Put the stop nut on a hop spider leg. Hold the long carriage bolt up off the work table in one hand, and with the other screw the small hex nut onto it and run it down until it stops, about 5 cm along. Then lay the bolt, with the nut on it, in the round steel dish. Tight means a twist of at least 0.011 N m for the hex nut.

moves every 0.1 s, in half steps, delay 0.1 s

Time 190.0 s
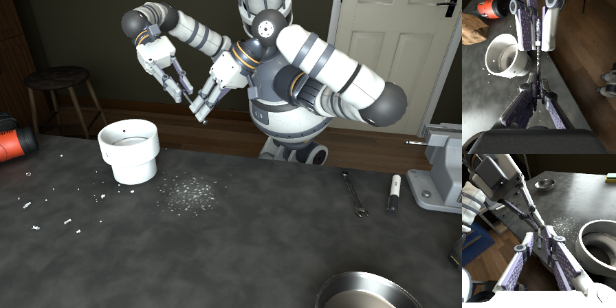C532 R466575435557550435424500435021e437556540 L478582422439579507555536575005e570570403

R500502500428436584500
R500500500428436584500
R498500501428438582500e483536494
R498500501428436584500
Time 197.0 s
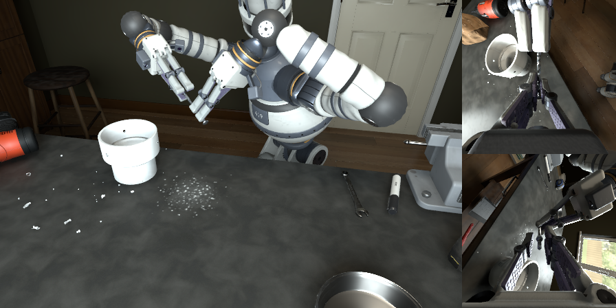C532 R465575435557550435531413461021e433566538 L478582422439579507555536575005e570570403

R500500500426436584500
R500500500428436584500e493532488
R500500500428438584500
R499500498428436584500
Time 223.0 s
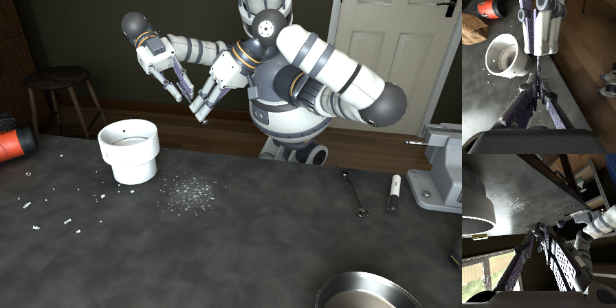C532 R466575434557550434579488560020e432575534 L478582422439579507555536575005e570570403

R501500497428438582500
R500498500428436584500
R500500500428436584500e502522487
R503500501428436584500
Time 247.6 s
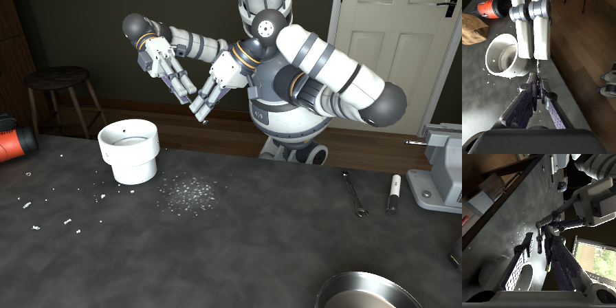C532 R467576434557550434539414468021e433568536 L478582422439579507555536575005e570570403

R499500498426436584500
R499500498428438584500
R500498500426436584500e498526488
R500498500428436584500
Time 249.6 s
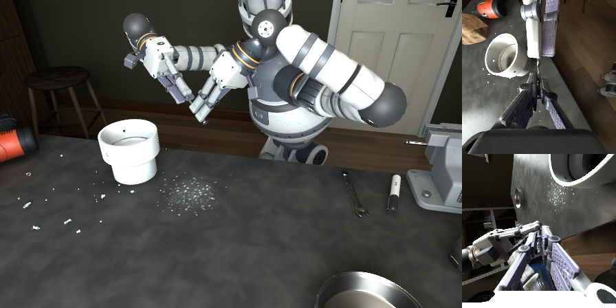C532 R467576433557550434487584552010e432583529 L478582422439579507555536575005e570570403

R499502498572562416500e498482511
R500500500572564416500
R500502500574564416500e499484509
R500500500574564416500
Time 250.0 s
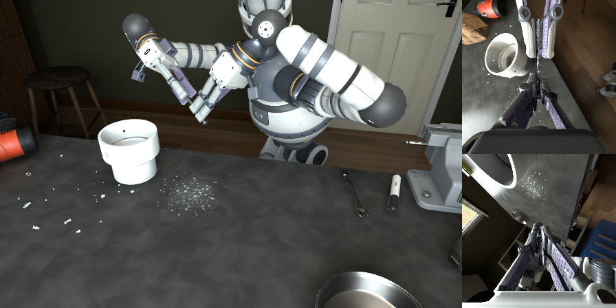C532 R467576433557549434555538575010e432579531 L478582422439579507555536575005e570570403

R500502500574564416500
R500502500572562418500
R500500500572562418500e503480508
R500500500572562418500
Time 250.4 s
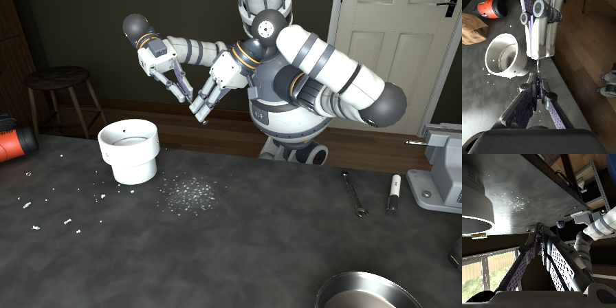C532 R467576433557550434582471549010e432575533 L478582422439579507555536575005e570570403

R500500500572564416500
R501500502572564416500
R501500502574564416500
R500500500574564416500e507474508
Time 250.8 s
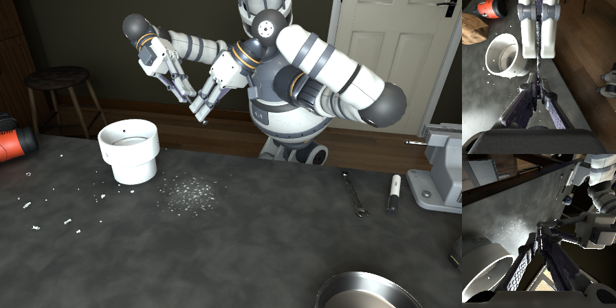C532 R467576434557550434549416479010e433568536 L478582422439579507555536575005e570570403

R502500499574564416500
R502500499572564418500
R503498501572564416500
R502500499572564416500e511472507
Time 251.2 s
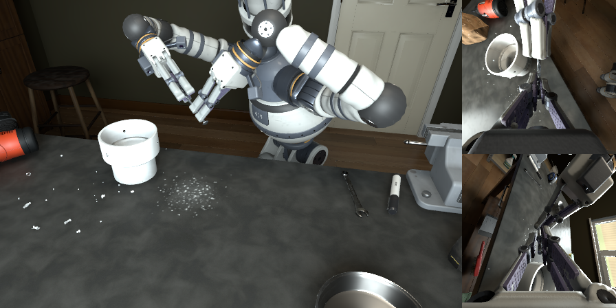C532 R467576433557550435480431430010e435562537 L478582422439579507555536575005e570570403

R500500500572562416500
R500500500572562418500
R502500499572562418500
R502498499574564416511e520468501
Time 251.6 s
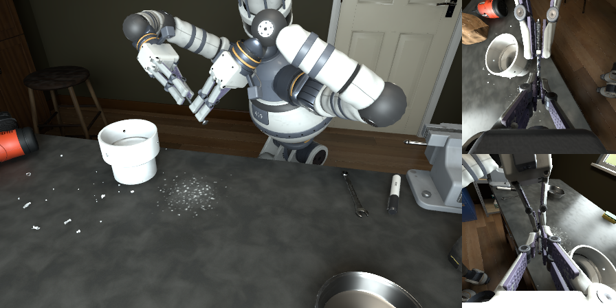C532 R467576434557549435426498433010e438556538 L478582422439579507555536575005e570570403

R499498498574564416500
R499500498569560421500
R500500500545540449500
hold
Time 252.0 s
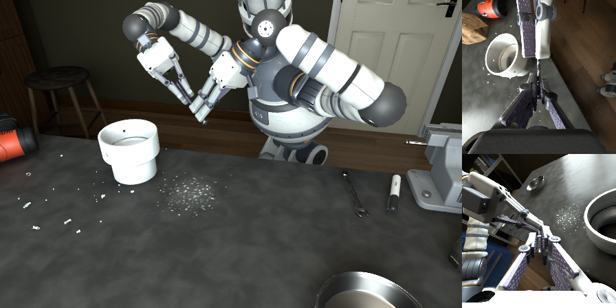C532 R467576433557549434425564482010e442551538 L478582422439579507555536575005e570570403

R500500500
hold
hold
hold
hold
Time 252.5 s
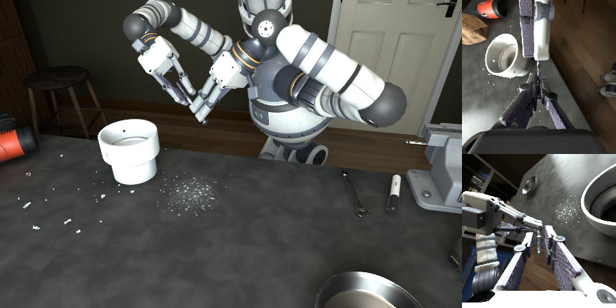C532 R467576433557550434427567487021e442550538 L478582422439579507555536575005e570570403

R500500500473476531500e487516500
R501500502445450565500
R498500501430438581500
R500502500428438584500
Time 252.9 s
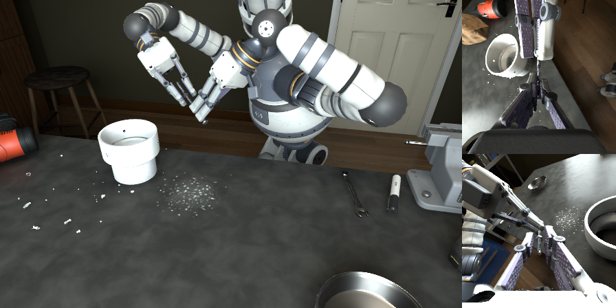C532 R467576434557550435418529451021e439554538 L478582422439579507555536575005e570570403

R500502500426436584500e480534497
R500502500428436584500
R498500501428436584500
R500500500428436584500e485534495
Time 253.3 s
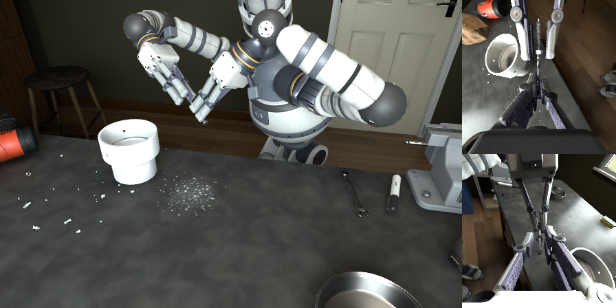C532 R467576433557550435453455424021e436560538 L478582422439579507555536575005e570570403

R500500500428436584500
R497502499428436582500
R497500499426436584500
R500502500426436584500e490532491
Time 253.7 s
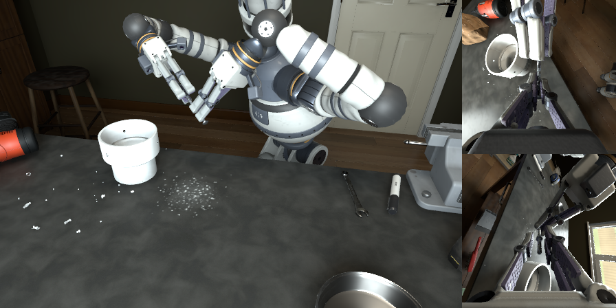C532 R467576433557550434522414454021e434567536 L478582422439579507555536575005e570570403

R500500500426436584500
R499500498428438584500
R499498498428438584500e495528487
R502500499428436584500
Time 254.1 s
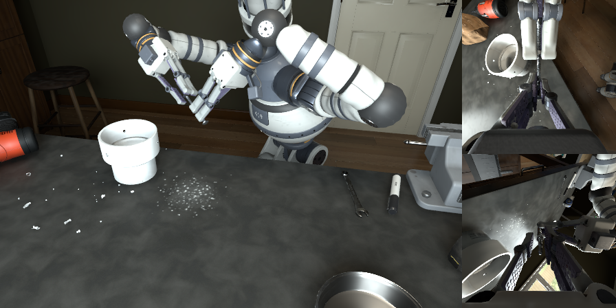C532 R467576433556550434576438518021e432573534 L478582422439579507555536575005e570570403

R500500500428436584500
R500498500428436584500e500526487
R502500499428438584500
R501500497428438584500
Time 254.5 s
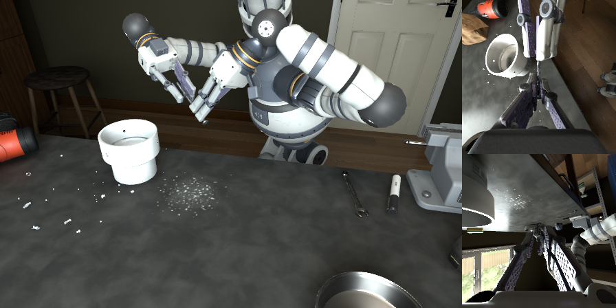C532 R467576433556550434573508568021e432578532 L478582422439579507555536575005e570570403

R500502500428438584500e501522485
R500498500428436584500
R502500499428436584500
R502500499428436584500e503520486
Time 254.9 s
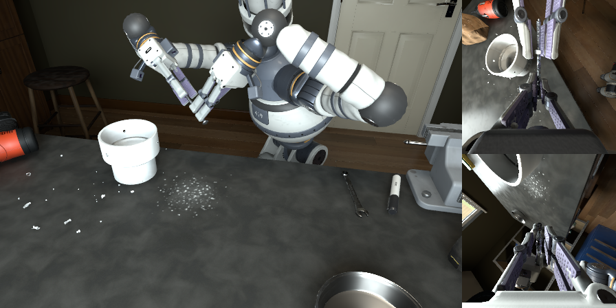C532 R467576433557550434516571568021e432582529 L478582422439579507555536575005e570570403

R500500500426436584500
R500500500428438584480
R501498502428438584500e503514490
R503500501438444574500
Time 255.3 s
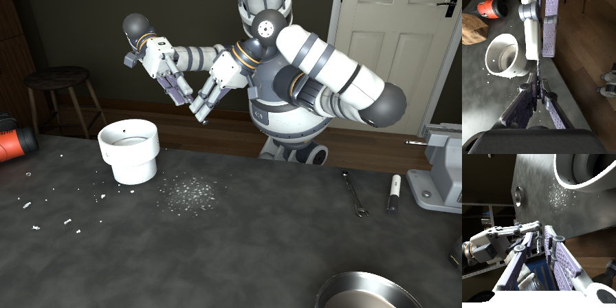C532 R467576433556550434447583518021e433585527 L478582422439579507555536575005e570570403

R502502499483484519500
R499500498534530460500
R497500499564558425500e497488510
R498500501572564416500
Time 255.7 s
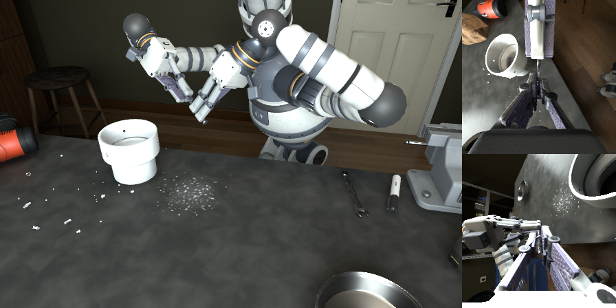C532 R467576433557550434460586531008e433584528 L478582422439579507555536575005e570570403

R498500501574564416500
R498500501572564416500e497484510
R500500500572564416500
R498500501572564416500
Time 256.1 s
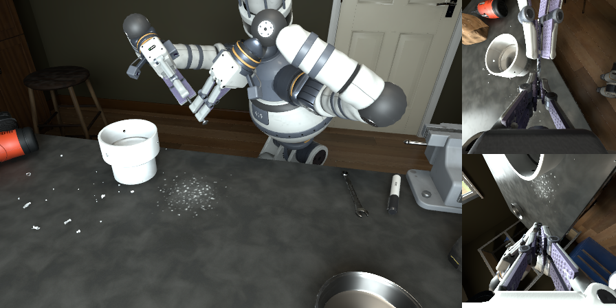C532 R467576433557549434523567570008e432582529 L478582422439579507555536575005e570570403

R498500501572562416500e499480509
R498500501572562416500
R500500500572562416500
R500500500572562416500e501476508
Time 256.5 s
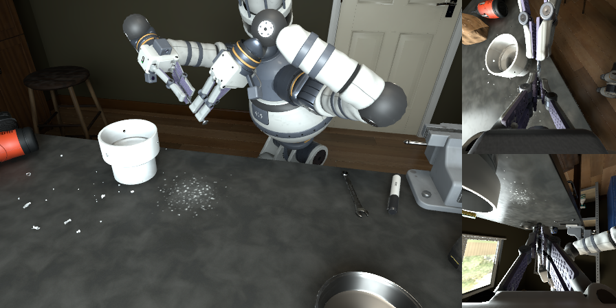C532 R467576433557549434579491561008e432577532 L478582422439579507555536575005e570570403

R501500502574564416500
R501500502574564416500e502478510
R501500502572562416500
R501500502574564416500
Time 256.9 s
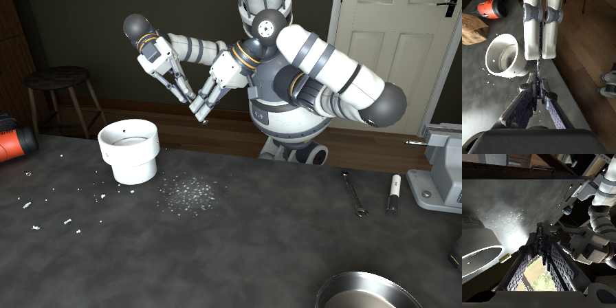C532 R467576433557549434568427504008e432572534 L478582422439579507555536575005e570570403

R500502500574564416500
R501500502572562418500e507472508
R501500502572564416500
R500498500574564416500
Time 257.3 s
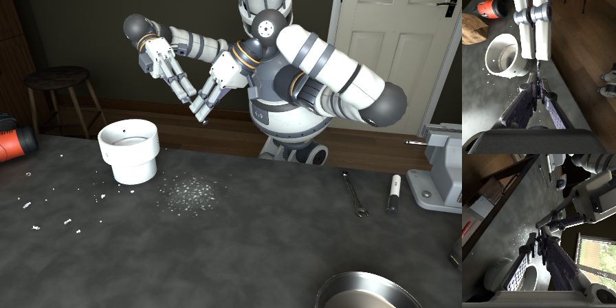C532 R467577433557550434507418443008e434566536 L478582422439579507555536575005e570570403

R500498500572562416500e511472507
R500498500572564416500
R500498500572564416500
R500498500572564416500
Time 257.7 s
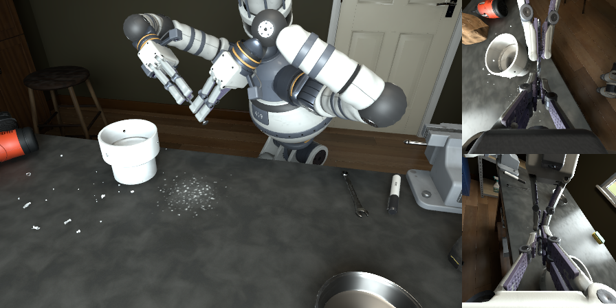C532 R467577433557549434440470426008e436560538 L478582422439579507555536575005e570570403

R500498500572562418500e516472503
R500498500572562418512
R500498500572564418500
R500500500567560422500
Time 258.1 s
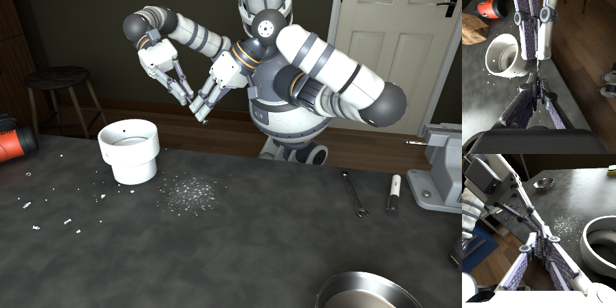C532 R467576433557550435419545463008e440554538 L478582422439579507555536575005e570570403

R500500500544538450500
R500500500520516478500
R500500500
hold
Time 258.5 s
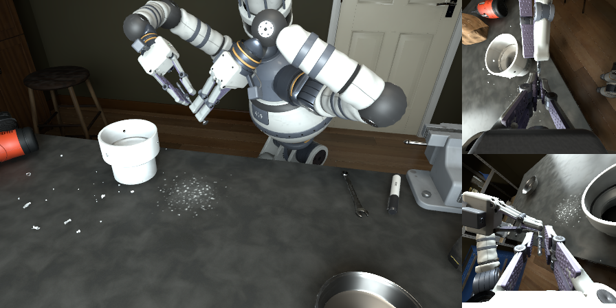C532 R467576433557549434427568488020e442551538 L478582422439579507556536575005e570570403

hold
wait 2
R500500500472476534500e487516500
R500502500443452566500
R498502501428438584500
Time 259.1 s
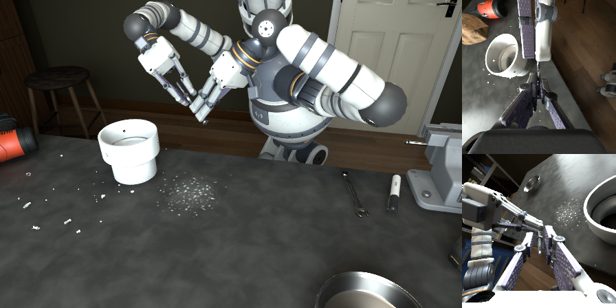C532 R467576433557550434419546465020e440554538 L478582422439579507555536575005e570570403

R498502501428436584500
R500500500428436584500
R500500500428436584500e482536496
R500500500428438582500
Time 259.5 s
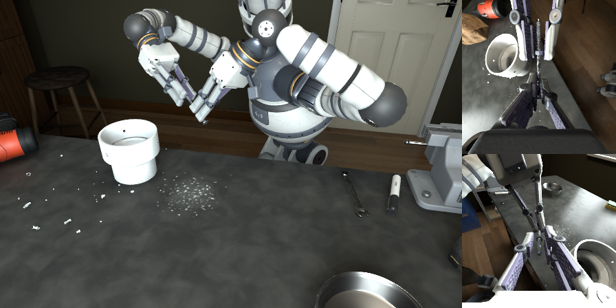C532 R467576433557550434433481428020e437558538 L478582422439579507555536575005e570570403

R500502500428438582500
R500500500428436584500
R500500500428436584500e490532489
R500500500428436584500
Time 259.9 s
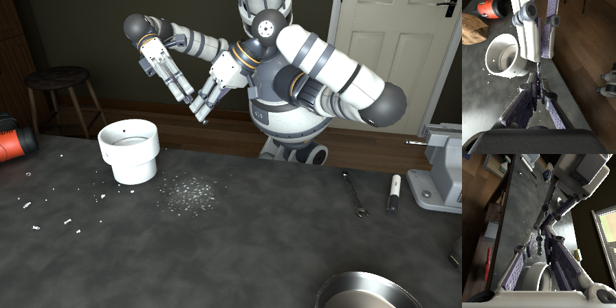C532 R467577433557550434505419442020e434566536 L478582422439579507555536575005e570570403

R497502499428436584500
R499500498428436584500e494532489
R499500498428436584500
R499500498426436584500
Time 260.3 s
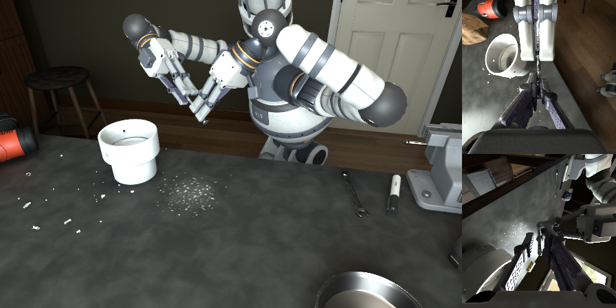C532 R467577433557550435567425501020e433572534 L478582422439579507555536575005e570570403

R500500500426436584500e496528489 Le500500500
R500500500426436584500
R500500500428438584500
R500498500428438582500e500522487
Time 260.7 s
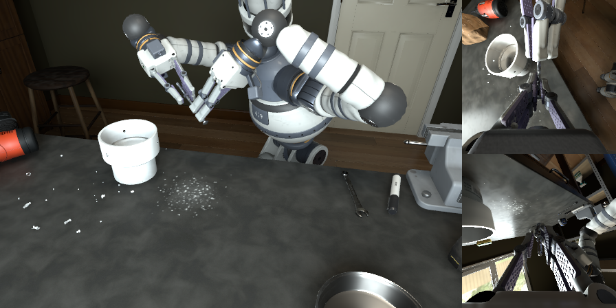C532 R467577433557550434580488559020e432577532 L478582422439579507555536575005e570570403

R502498499428436584500
R501500497428436584500e504524482
R502500499428436584500
R500500500428438584500
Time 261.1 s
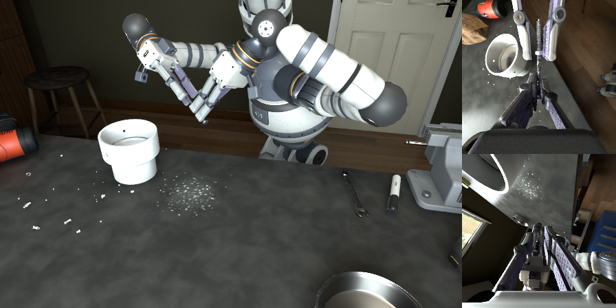C532 R467576433557550435533559574020e432581529 L478582422439579507555536575005e570570403

R501500502428438584500e501518491
R502498499428436584500
R502500499428436582480
R500500500428436582500e504518488
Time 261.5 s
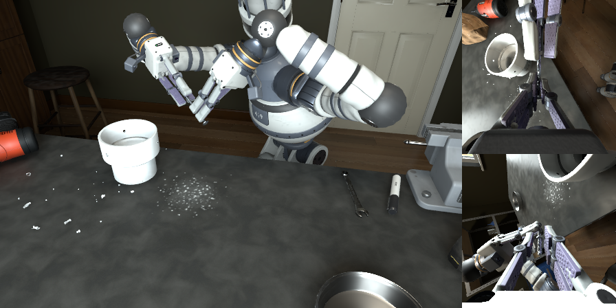C532 R467576433557550435463586534020e433584527 L478582422439579507555536575005e570570403

R501502502435444573500
R500500500483486519500
R499500498536532459500
R499500498566558425500e498486507
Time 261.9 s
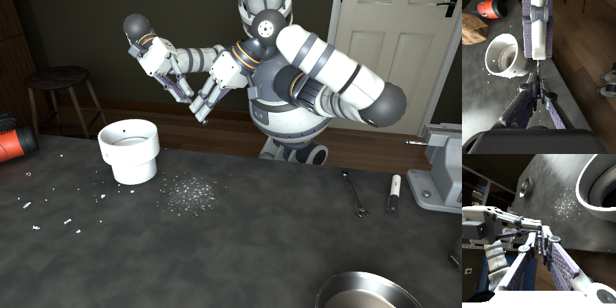C532 R467576433557550435446583515009e433585527 L478582422439579507555536575005e570570403

R500500500572564416500
R500500500572564416500
R498500501574564416500e497484510
R500500500572562416500
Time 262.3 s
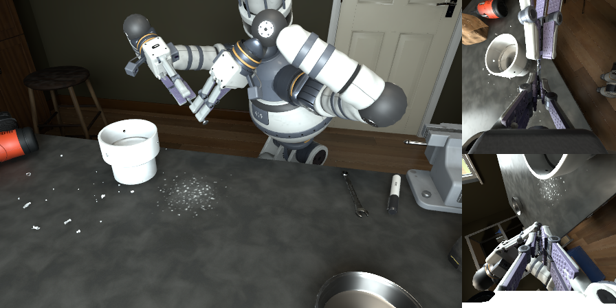C532 R467576433557550434514573567009e432582529 L478582422439579507556536575005e570570403

R499500498574564416500
R500500500572564416500e498480511
R500500500572564418500
R500502500574564416500
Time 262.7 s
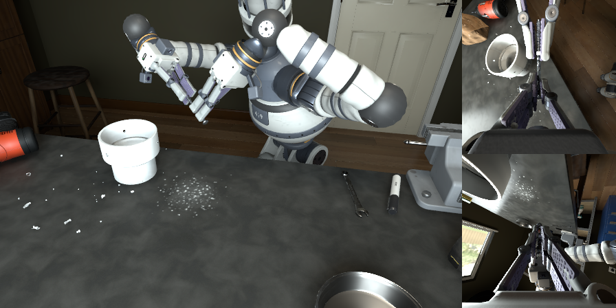C532 R467577433557550434572510569009e432579531 L478582422439579507555536575005e570570403

R500500500574564416500e501480508
R500500500572564416500
R500500500572564416500
R500500500572562416500
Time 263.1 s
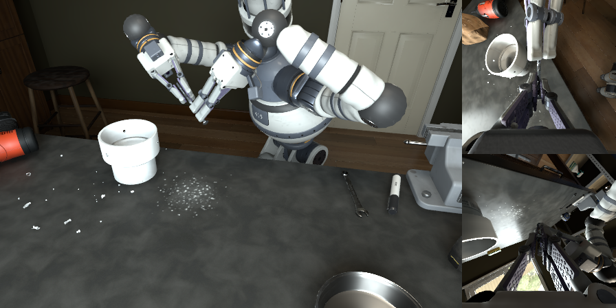C532 R467577433557550434577439520009e432574533 L478582422439579507555536575005e570570403

R501500502572562416500e504472511
R501500502572564416500
R501500502572564416500e504474511
R500500500572564416500
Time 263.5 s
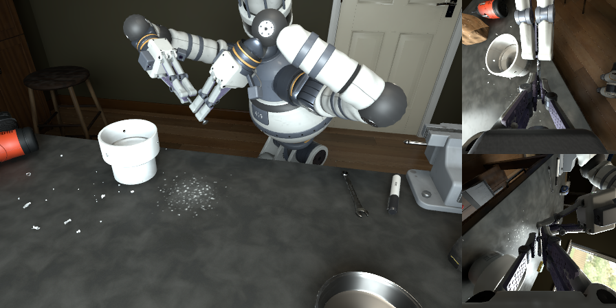C532 R467577433557549434525413457009e433568536 L478582422439579507555536575005e570570403

R500500500574564416500
R502500499572562418500e513468506
R502498499572562418500
R502498499572564416500
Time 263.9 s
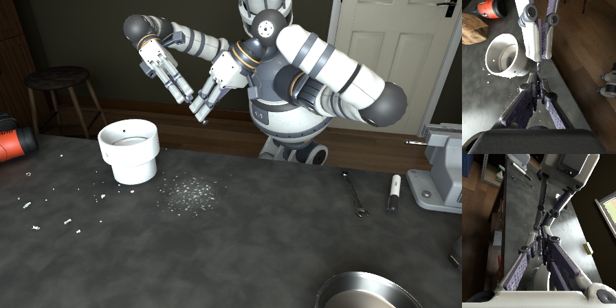C532 R467577433557550435455453424009e435562537 L478582422439579507555536575005e570570403

R500498500572564416500e513472506
R500500500572564418500
R500500500572564418511
R500498500572564418500
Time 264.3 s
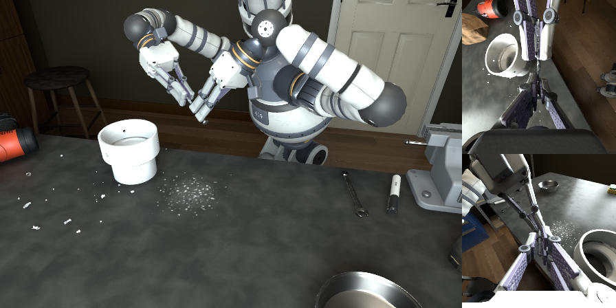C532 R467577433557550434418527450009e439556538 L478582422439579507555536575005e570570403

R500498500567558422500
R499500498544538450500
R499500498518516480500
R500500500
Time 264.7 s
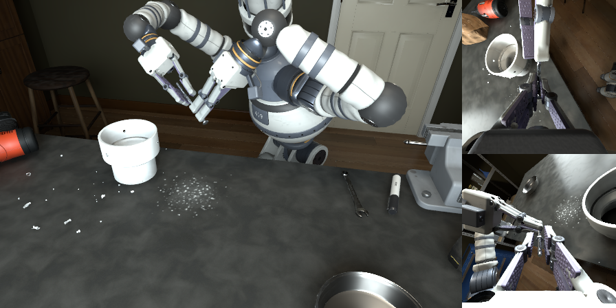C532 R467576433557550434427567487020e442551538 L478582422439579507556536575005e570570403

hold
hold
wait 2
R500500500471476532500
R500500500444452563500
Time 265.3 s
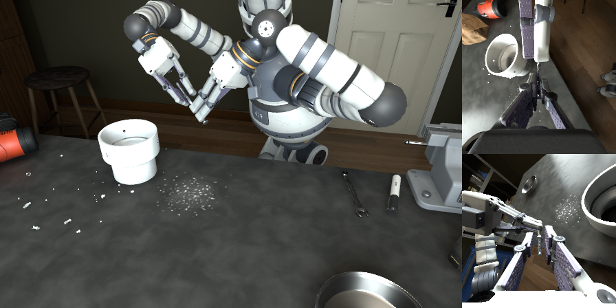C532 R467576433557550434425565485021e442552538 L478582422439579507555536575005e570570403

R500502500430438581500
R501502502428436584500e477536500
R501500502428436584500
R500500500426436584500
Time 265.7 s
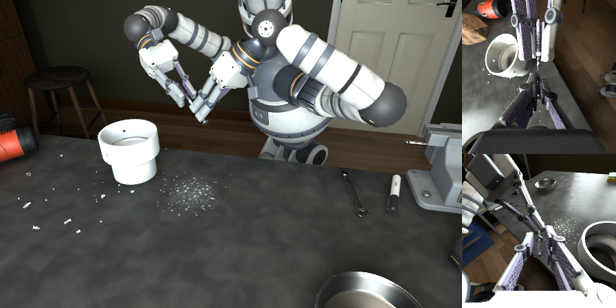C532 R468577433557550435424501435021e437558538 L478582422439579507555536575005e570570403

R499500498426436584500
R500502500426436584500e483538494
R498502501428436584500
R498502501428436584500
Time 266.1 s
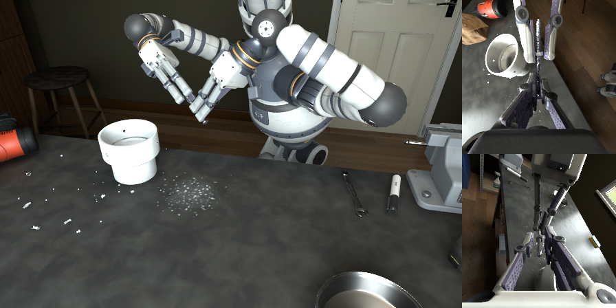C532 R468577433557550434477433429021e434565537 L478582422439579507555536575005e570570403

R499500498428436584500
R499500498426436584500
R499500498428436584500e493536486
R500500500428436584500
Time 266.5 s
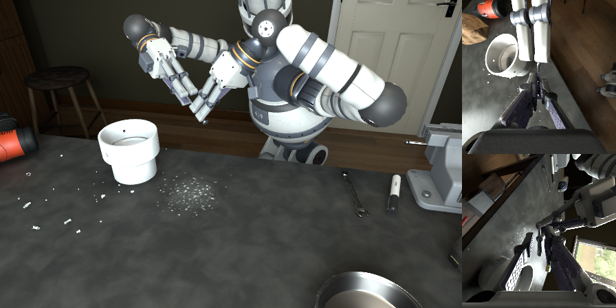C532 R467577433557550434548415477021e433570534 L478582422439579507555536575005e570570403

R499500498428436584500
R499500498428436584500
R500498500428436584500
R500498500428438582500e498528488
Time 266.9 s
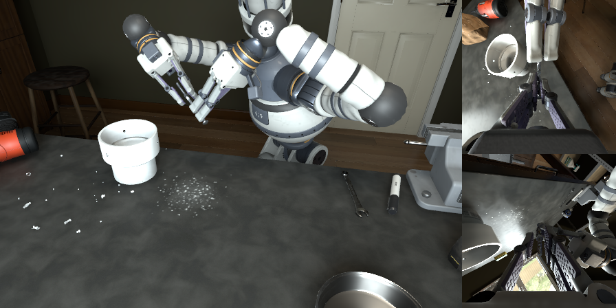C532 R467577433557550435582460541021e432575532 L478582422439579507555536575005e570570403

R502500499426436584500
R501500497428438584500
R502498499428436584500
R500498500428436584500e502522489
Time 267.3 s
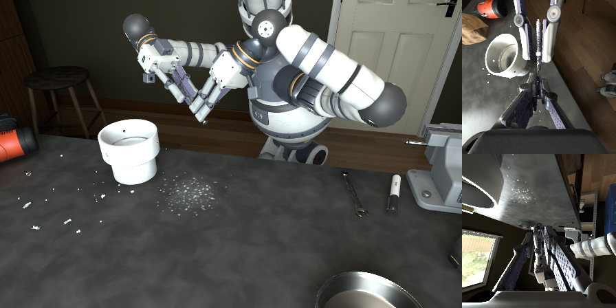C532 R467576433556550434556535575021e432579530 L478582422439579507555536575005e570570403

R500500500426436584500
R502500499428438584500
R503502501426436584500e501518491
R501500502428436584480
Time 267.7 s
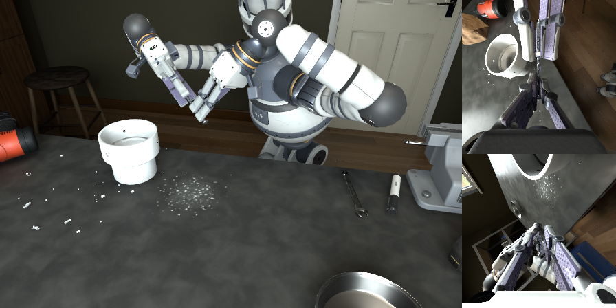C532 R467576433556550434498581559021e433582528 L478582422439579507555536575005e570570403

R500500500428436584500e504522488
R500500500437444572500
R502502499483486519500
R500500500534532460500
